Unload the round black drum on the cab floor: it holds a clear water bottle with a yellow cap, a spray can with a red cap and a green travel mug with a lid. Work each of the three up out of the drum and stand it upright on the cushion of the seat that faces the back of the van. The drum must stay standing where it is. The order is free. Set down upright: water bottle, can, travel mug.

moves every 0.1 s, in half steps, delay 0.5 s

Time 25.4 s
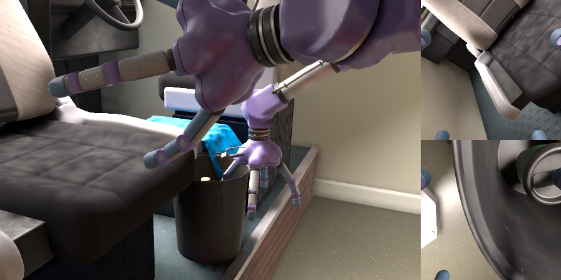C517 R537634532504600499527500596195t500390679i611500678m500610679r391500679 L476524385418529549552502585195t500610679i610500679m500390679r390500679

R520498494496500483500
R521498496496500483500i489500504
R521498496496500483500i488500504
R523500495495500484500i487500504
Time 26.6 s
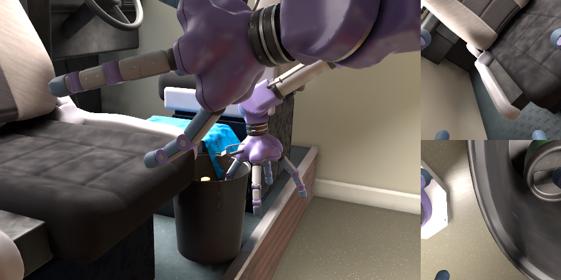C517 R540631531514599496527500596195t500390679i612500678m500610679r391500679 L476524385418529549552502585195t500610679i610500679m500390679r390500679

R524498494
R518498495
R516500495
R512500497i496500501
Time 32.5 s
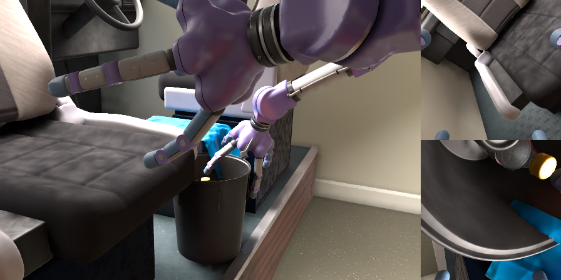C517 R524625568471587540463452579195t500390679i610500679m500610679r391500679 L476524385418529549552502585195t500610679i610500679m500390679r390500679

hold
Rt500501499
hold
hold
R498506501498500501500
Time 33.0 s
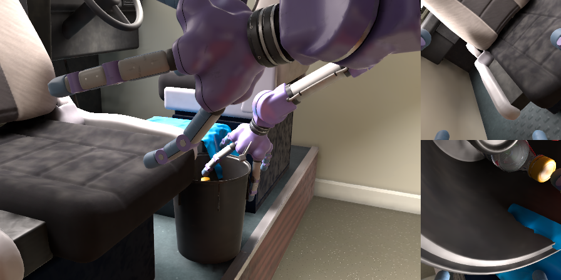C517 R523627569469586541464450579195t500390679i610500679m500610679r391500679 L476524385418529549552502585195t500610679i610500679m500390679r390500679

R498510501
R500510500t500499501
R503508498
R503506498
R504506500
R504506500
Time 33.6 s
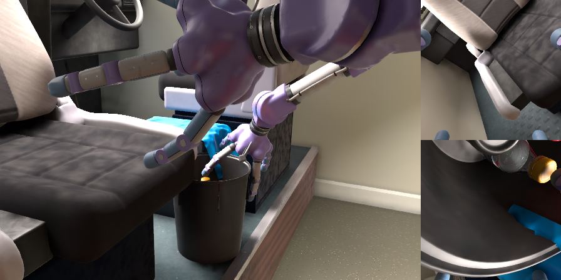C517 R523628569469586540464450579195t500391678i610500679m500610679r391500679 L476524385418529549552502585195t500610679i610500679m500390679r390500679

R506506498
R506506498
R506506498
hold
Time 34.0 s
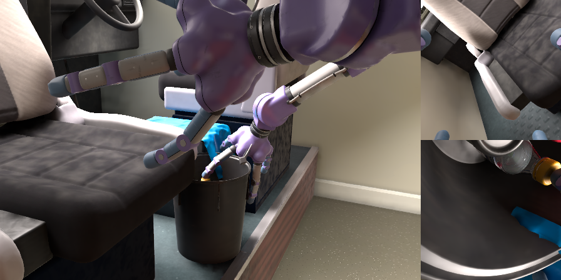C517 R523629569469586540464450579195t500390679i610500679m500610679r391500679 L476524385418529549552502585195t500610679i610500679m500390679r390500679

Ri498497501
Ri497497501
Ri497496501
Ri496496501
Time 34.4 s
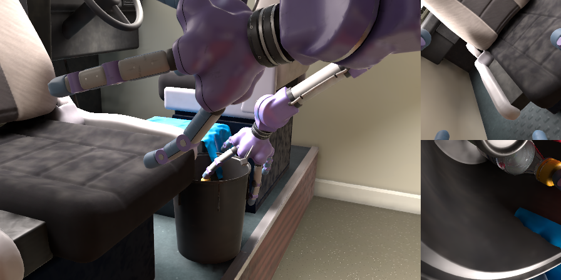C517 R524630568468586540464450579195t500390679i611502679m500610679r391500679 L476524385418529549552502585195t500610679i610500679m500390679r390500679

R506502501500500496500i496496501
R512502500498502494500
R519502500499502491500i495496502
R521500499498504489500
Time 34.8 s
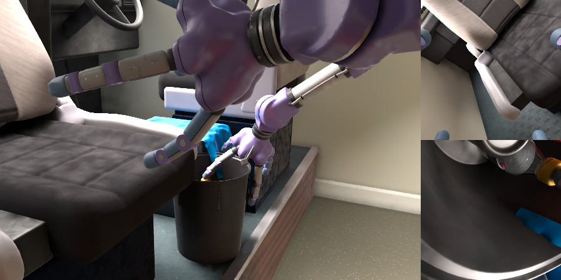C517 R524630568468586540465450579195t500390679i612502678m500610679r391500679 L476524385418529549552502585195t500610679i610500679m500390679r390500679

R519500500498504489500i493496503
R518498498497504488500i492496503
R519498497497502488500i491496503
R518498498497502488500i490496503
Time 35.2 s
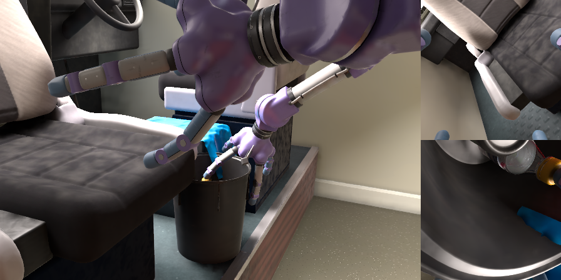C517 R525630568470587539465452580195t500390679i613501677m500610679r391500679 L476524385418529549552502585195t500610679i610500679m500390679r390500679

R518498498497504488500i490496503
R517500496497504488500
R517500496500504488500i492497503
R517500496499504487500
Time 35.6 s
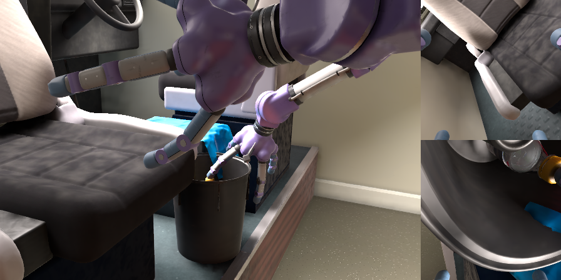C517 R529629568475589537465456583195t500390679i613500677m500610679r391500679 L476524385418529549552502585195t500610679i610500679m500390679r390500679

R517500496499504487500i492497503
R517500496499504487500
R517500496499504487500
R515500497499504487500
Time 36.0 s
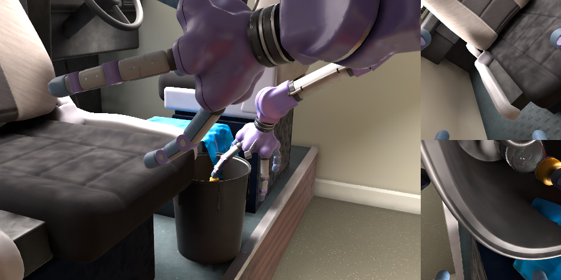C517 R531628568479592535465460585195t500390679i610500678m500610679r391500679 L476524385418529549552502585195t500610679i610500679m500390679r390500679

Ri494497503
R506504498
R504504500500502493500i495497502
Ri495497502
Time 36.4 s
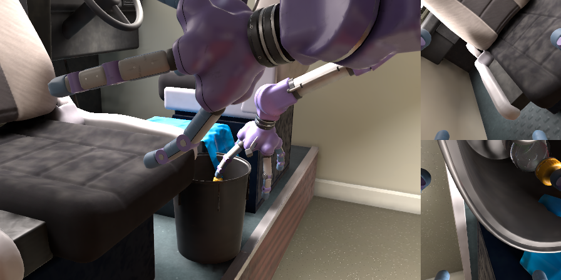C517 R534627567485593533466464587195t500390679i609500679m500610679r391500679 L476524385418529549552502585195t500610679i610500679m500390679r390500679

Ri496497501
hold
Ri497498501
R506504498502500492500
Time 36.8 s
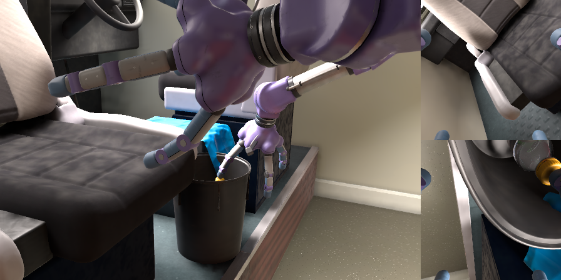C517 R536626567488594532466466588195t500390679i608500680m500610679r391500679 L476524385418529549552502585195t500610679i610500679m500390679r390500679

R511500498500502488500
R512500497499504487500
R511498498499504487500i497498501
R509498496499504487500i497499501
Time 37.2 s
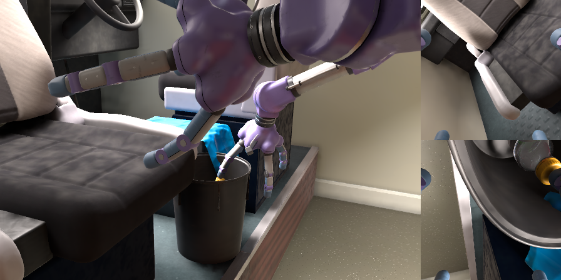C517 R536626567488594532466466588195t500390679i608499680m500610679r391500679 L476524385418529549552502585195t500610679i610500679m500390679r390500679

R511498498499504487500
R509500496499504487500
R512500497499504487500
R511500495499504487500i498499500
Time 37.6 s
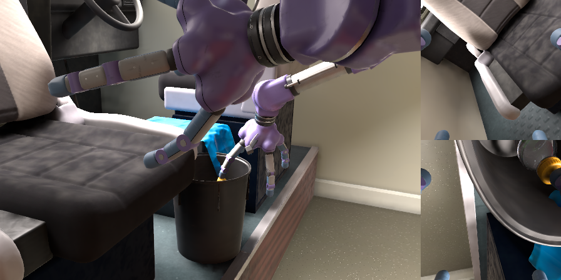C517 R538625566493595530467469589195t500390679i609499679m500610679r391500679 L476524385418529549552502585195t500610679i610500679m500390679r390500679

R512500497499504487500
R509498496499504487500i499499500
R509498496500506488500i500499500
R508500497498506489500i501500500
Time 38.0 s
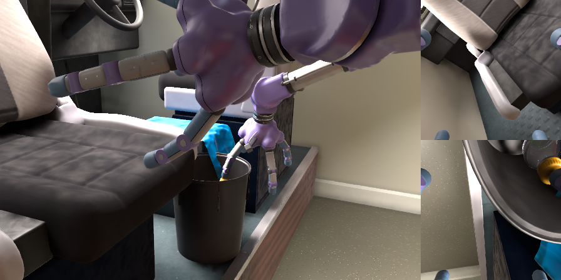C517 R539624566499596529467473590195t500390679i609499680m500610679r391500679 L476524385418529549552502585195t500610679i610500679m500390679r390500679

R509500496498504489500
R508500497499502491500i502500500
R507500496500502493500
R505500497500502493500
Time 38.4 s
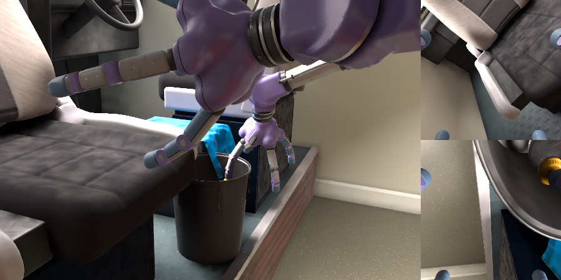C517 R542623565505596527468476592195t500390679i607499679m500610679r391500679 L476524385418529549552502585195t500610679i610500679m500390679r390500679

R503498498
R502496499501502494500
R500494500
R497494499i501500500
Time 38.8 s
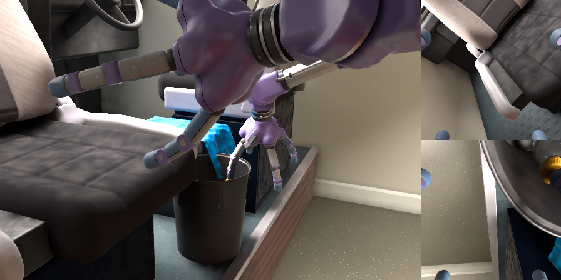C517 R544623564510596525469479593195t500390679i609500679m500610679r391500679 L476524385418529549552502585195t500610679i610500679m500390679r390500679

R500494500
Ri500501500
hold
hold
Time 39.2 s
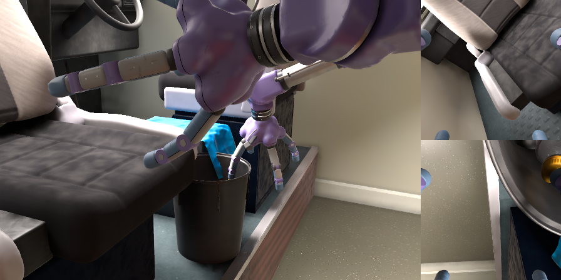C517 R544622564512596525470480593195t500390679i609499679m500610679r391500679 L476524385418529549552502585195t500610679i610500679m500390679r390500679

hold
R499486498t500512500i488500500m500488500r512500500
R496470498
R495460496t500510499i490500499m500490499r511500499
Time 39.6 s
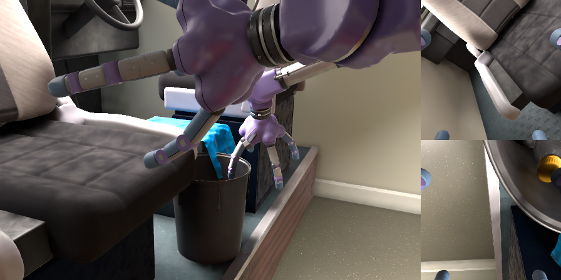C517 R544621564513596525470480593195t500390679i610500679m500610679r391500679 L476524385418529549552502585195t500610679i610500679m500390679r390500679

R496460498t500506499i491500499m500490499r511500499
R498460497t500505500i490500500m500489500r512500500
R496460498t500505500i489500500m500488500r513500500
R495460496t500507500i488500500m500488500r513500500
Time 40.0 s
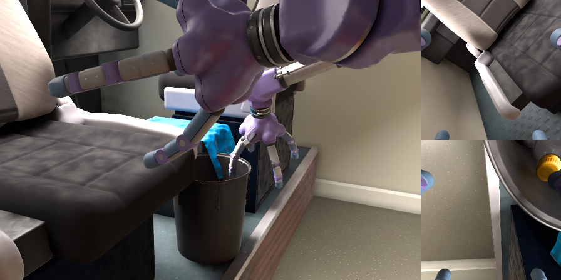C517 R544620564513596525470480593185t500398680i602500680m500602680r398500679 L476524385418529549552502585195t500610679i610500679m500390679r390500679

R493460497498502501500t500508500i501500500m500489500r512500500
R493464497498504504500t500508500i506500500m500488500r513500500
R492470498499504506500t500509500m500488500r512500500
R489480498499506506500t500509500m500488500r512500500
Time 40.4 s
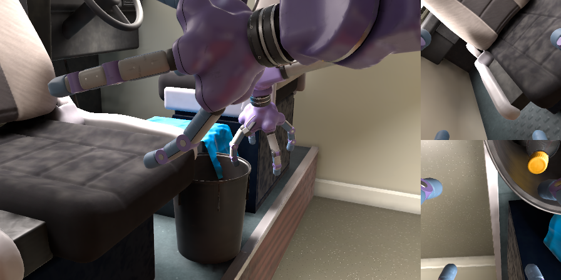C517 R543611563513596525470479593162t500407679i590500679m500589679r413500679 L476524385418529549552502585195t500610679i610500679m500390679r390500679

R489490498499506506500t500509500m500488500r512500500
R492498498498506504500t500509500m500488500r512500500
R492500498499506506500t500508500m500488500r512500500
R493502500499506506500t500510500m500488500r512500500
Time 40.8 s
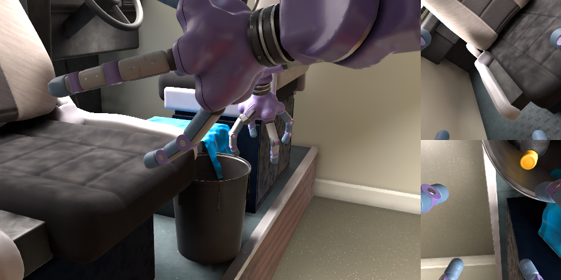C517 R542603563511596524472480594138t500417679i588500679m500574679r428500679 L476524385418529549552502585195t500610679i610500679m500390679r390500679

R493502500499504506500t500512500m500488500r512500500
R492502498499504506500t500512500m500488500r511500500
R492502498497506507500t500512500m500494500r505500500
R492504498497506507500t500513500m500494500r504500500
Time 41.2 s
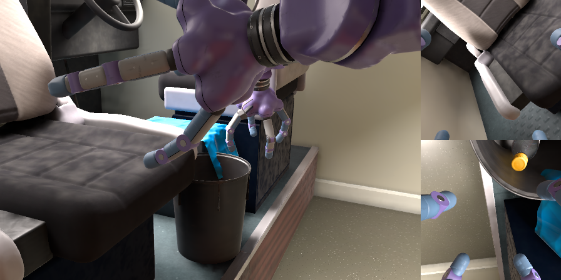C517 R540601562509597523476480595112t500429679i590500679m500560679r443500679 L476524385418529549552502585195t500610679i610500679m500390679r390500679

R493504500499506506500t500513500
R492502498499504506500t500502499i496500500m500496499r504500499
R492502498499504506500t500507497i483500500m500486495r513500496
R493502500499504506500t500504500i491500500m500499500r500500501
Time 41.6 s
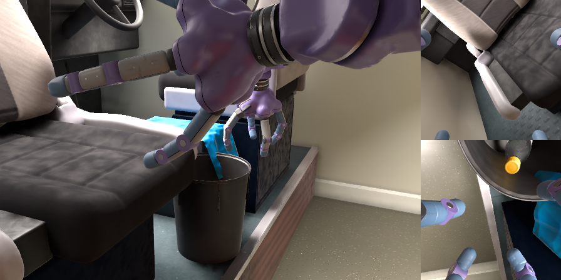C517 R538601562505597522481480596083t500443679i590500679m500545679r457500679 L476524385418529549552502585195t500610679i610500679m500390679r390500679

R494502499499506506500t500503501i489500500r496500501
R494502499497506507500t500501501i489500500r494500502
R492504498497506507500i489500500m500503501
R492504498499504506500t500501500i488500500
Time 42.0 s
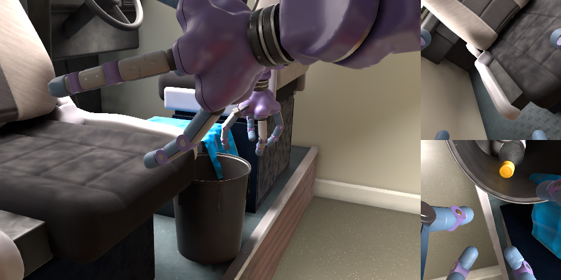C517 R536602561502598520485480597067t500454679i588500679m500540678r460500678 L476524385418529549552502585195t500610679i610500679m500390679r390500679

R492502498499504506500i488500500
R493502497499506506500i488500500
R492502498499506506500i488500500
R493504497499504506500i487500500
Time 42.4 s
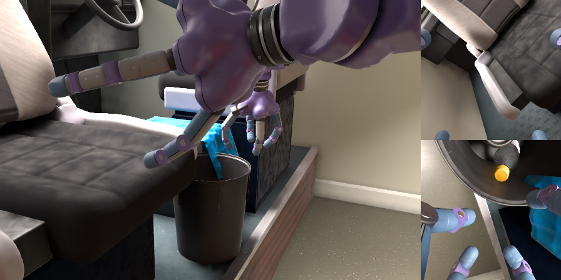C517 R535602561499598519490481598061t500459679i571500679m500540679r460500679 L476524385418529549552502585195t500610679i610500679m500390679r390500679

R492502498497504507500i487500500
R493502500497506507500t500502500i497500499m500497499r503500499
R493502500499506506500t500509497i490500496m500487495r512500495
R493504497499506506500t500499500i495500500m500501500r499500500
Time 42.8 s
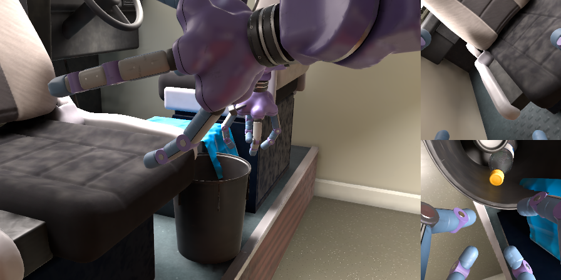C517 R533603561496598518495482598061t500459679i558500679m500540679r460500679 L476524385418529549552502585195t500610679i610500679m500390679r390500679

R493504497499504506500
R492502498499504506500
R492502498497506507500m500503501
R492502498497506507500
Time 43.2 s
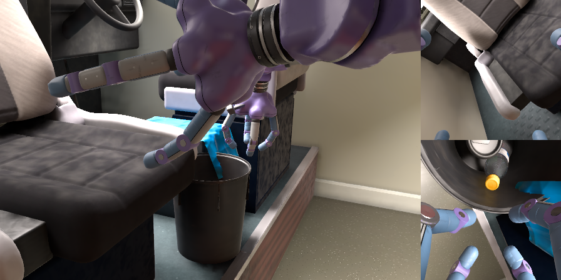C517 R531603561492598517499483599058t500461679i546500679m500539678r461500678 L476524385418529549552502585195t500610679i610500679m500390679r390500679

R493502500499504506500
R492502498499504506500
R492502498499506506500
R493502497499506506500
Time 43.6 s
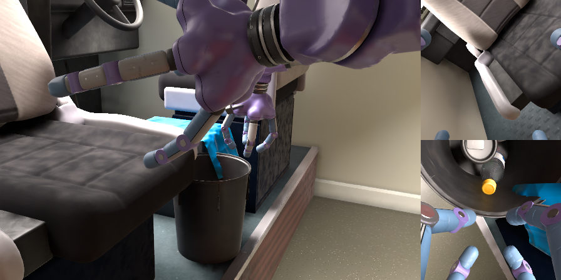C517 R529604560489598516503484599061t500459679i541500679m500540679r460500679 L476524385418529549552502585195t500610679i610500679m500390679r390500679

R492502498499506506500
R492504498497504507500
R492502498497504507500
R494502499499506506500
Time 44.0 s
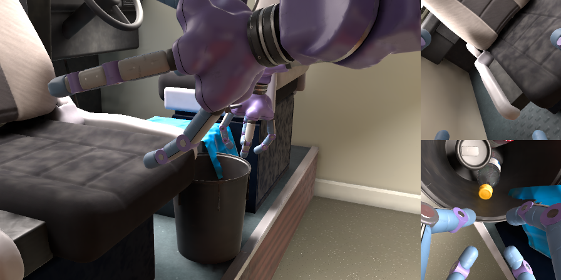C517 R528605560485598515508486599062t500459679i541500679m500541679r459500679 L476524385418529549552502585195t500610679i610500679m500390679r390500679

R493502500499506506500
R492504498499504506500
R492502498499504506500
R492502498499506506500
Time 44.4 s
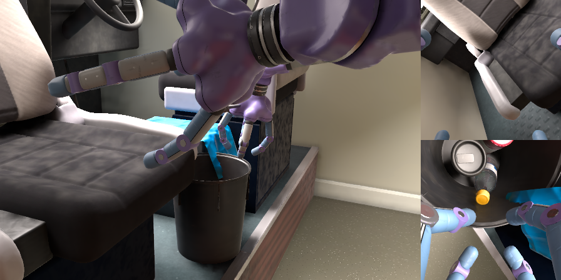C517 R526605559482597515512487598062t500459679i541500679m500541679r459500679 L476524385418529549552502585195t500610679i610500679m500390679r390500679

R492502498497506507500
R492502498497506507500
R494502499499504506500
R494504499499504506500
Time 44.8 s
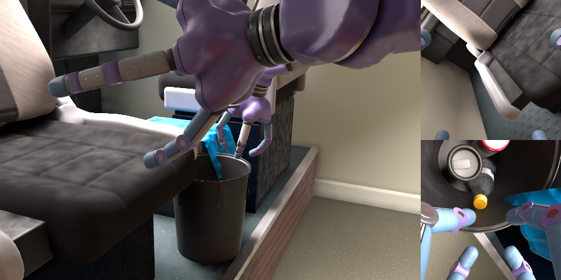C517 R524606559479597515516489598062t500459679i541500679m500541679r459500679 L476524385418529549552502585195t500610679i610500679m500390679r390500679

R492504498499506506500
R492502498499506506500
R492500498499504506500
hold
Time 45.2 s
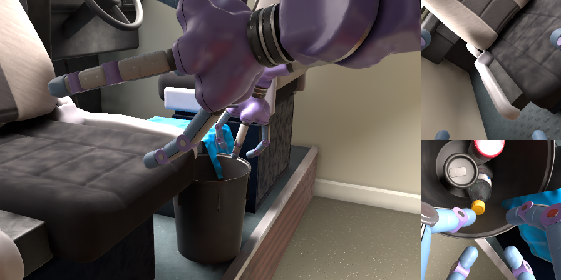C517 R522606559475596514521491597062t500459679i541500679m500541679r459500679 L476524385418529549552502585195t500610679i610500679m500390679r390500679

R500502500
hold
hold
hold
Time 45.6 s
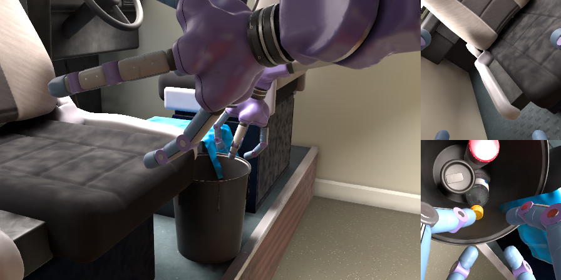C517 R521607558472595514525493597062t500459679i541500679m500541679r459500679 L476524385418529549552502585195t500610679i610500679m500390679r390500679

R508498502502500496500
R517500504506500494500
R518514502506500494500
R514532500504500495500
R507542500502500496500
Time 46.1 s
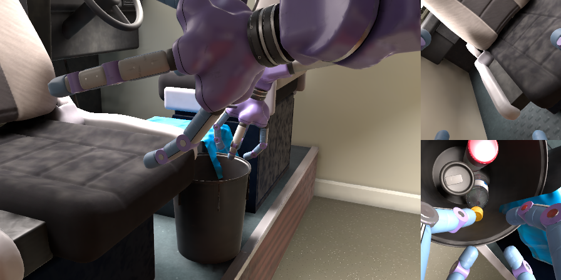C517 R520607558471595514525493597062t500459679i541500679m500541679r459500679 L476524385418529549552502585195t500610679i610500679m500390679r390500679

R503544501
R498544501
R500544500
R498540501
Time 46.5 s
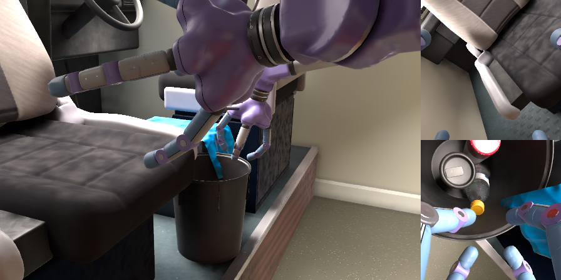C517 R523609559475595517525490596062t500459679i541500679m500541679r459500679 L476524385418529549552502585195t500610679i610500679m500390679r390500679

R498538501
R498534501
R499528498
R500516500
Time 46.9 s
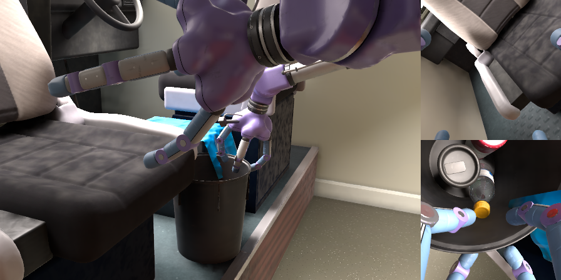C517 R524618559476595518525489596062t500459679i541500679m500541679r459500679 L476524385418529549552502585195t500610679i610500679m500390679r390500679

hold
R500500500
hold
hold
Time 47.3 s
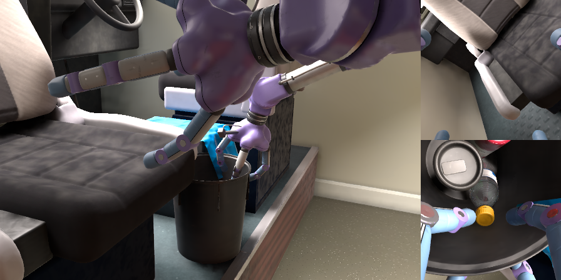C517 R524626559476595518525489596062t500459679i541500679m500541679r459500679 L476524385418529549552502585195t500610679i610500679m500390679r390500679

R503504498501500497500
R504510495501498494500
R504514495
R503516498501498497500
R500518500
R497518502
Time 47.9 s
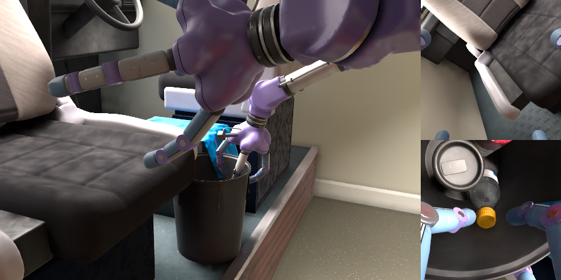C517 R523627559476595518525489596062t500459679i541500679m500541679r459500679 L476524385418529549552502585195t500610679i610500679m500390679r390500679

R496516505
R498514504
hold
R500502500
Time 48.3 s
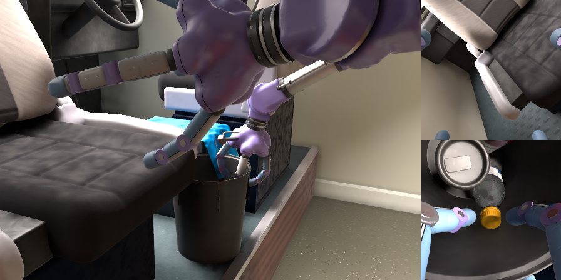C517 R525630558478596518523487596062t500459679i541500679m500541679r459500679 L476524385418529549552502585195t500610679i610500679m500390679r390500679

hold
Rt500511500i488500500m500488500r511500500
Rr512500500
Rt500512500i488500500m500488500r512500500
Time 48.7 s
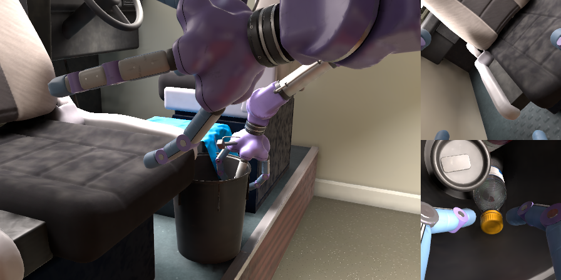C517 R524633559478596518523487596062t500459679i541500679m500541679r459500679 L476524385418529549552502585195t500610679i610500679m500390679r390500679

Rt500503498i493500497m500494497r506500497
Rt500509495i484500492m500487493r512500493
Rt500515491i476499486m500480488r520500488
Rt500516492i475498486m500482490r518499490
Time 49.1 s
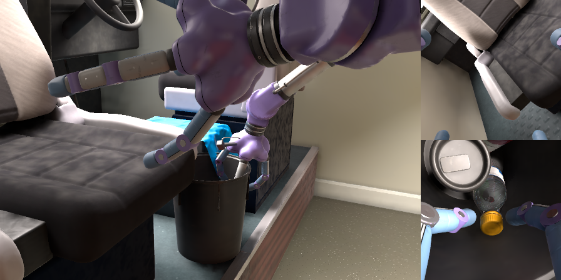C517 R524634559478596518523487596057t500462679i539500679m500539679r461500679 L476524385418529549552502585195t500610679i610500679m500390679r390500679

Rt500516492i474497486r513496494
R501500502t500516492i474495486m501496498r508495497
Rr508494497
Ri474494486
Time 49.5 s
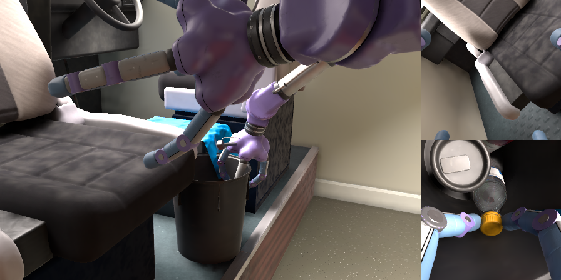C517 R524634559478596518523487596035t500470678i531501679m500524676r473501677 L476524385418529549552502585195t500610679i610500679m500390679r390500679

hold
Rt500514493i477493488m502497499r506493498
Rt500512494i480493489m503500500r502493500
Rt500511495i481493491m503502501r500493501
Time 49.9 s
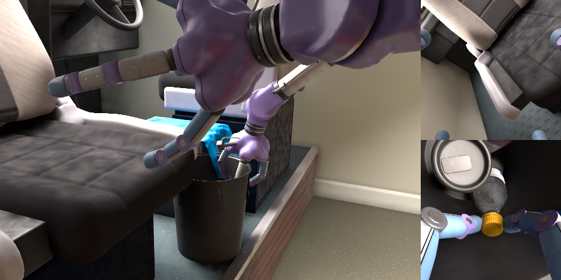C517 R524634559479596518523487596021t500472677i529503678m500512670r480503673 L476524385418529549552502585195t500610679i610500679m500390679r390500679

Rt500510495i483493491m503503501r498493502
Rt501510495i484494492m503503501r497493502
Rt501509496m502503502r496493503
Rt501508497i487494494m501503502r495494503
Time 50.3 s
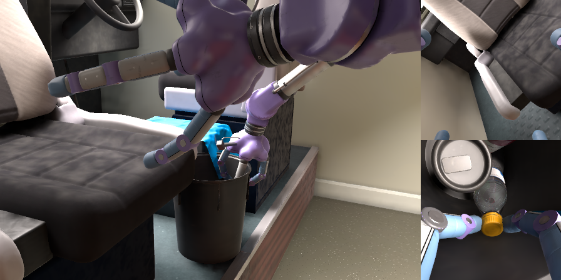C517 R524634559479596518523487596021t500472677i529503678m500512670r480503673 L476524385418529549552502585195t500610679i610500679m500390679r390500679

Rt501508496m500502501r495495503
Rt501509496i486495493m497501501
Rt501509496i485495493
R502500499
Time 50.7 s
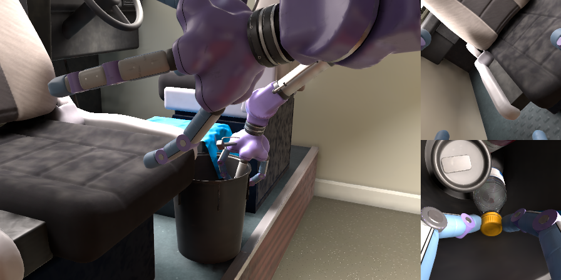C517 R524633559479596518523487596025t500471678i529502678m502515671r480503674 L476524385418529549552502585195t500610679i610500679m500390679r390500679

R502496499
R503490501
R501486502t501509496i486494493
R501486502
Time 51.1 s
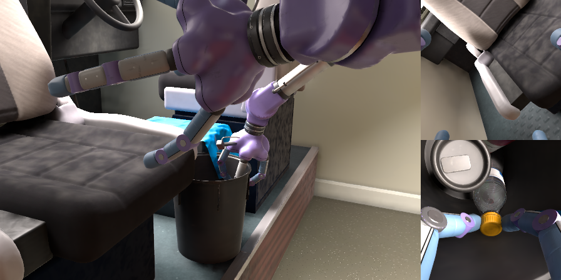C517 R524633559479596518523487596028t500470678i529501678m502518673r479502674 L476524385418529549552502585195t500610679i610500679m500390679r390500679

R499484503t501509496r502500499
R498488501
Rt501508496i487494494r508502496
hold
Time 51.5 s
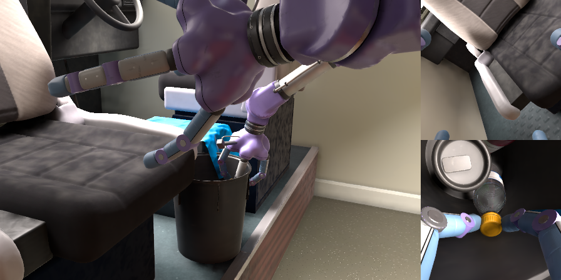C517 R524632559479596518523487596028t500470678i529501678m500518673r476500676 L476524385418529549552502585195t500610679i610500679m500390679r390500679

hold
R500494500
R498490501500500500500
R498488501
